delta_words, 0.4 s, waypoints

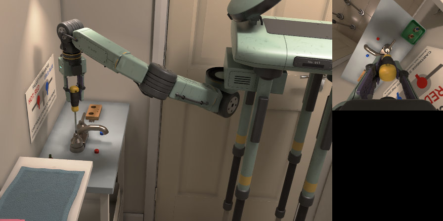R -289 715 1344, 0 100 1, -83 0 -55, 31. Camera 954, 3 49 87, 100 -6 0

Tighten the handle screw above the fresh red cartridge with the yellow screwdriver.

R right 2 up 1 away 1 ccw 53 close 9
